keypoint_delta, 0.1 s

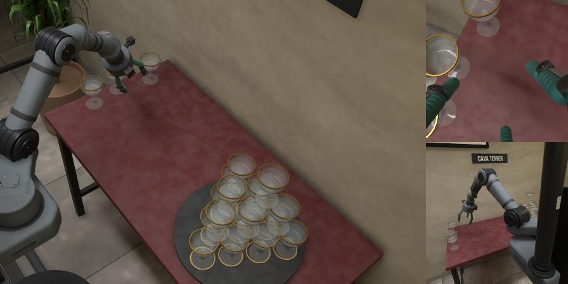R -225 1224 1395, 15 87 47, 95 -26 18, 98. Base. Camera 1416, 6 75 66, 100 -8 0

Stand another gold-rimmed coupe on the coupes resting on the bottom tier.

R471516540494498498491498511 B500500500
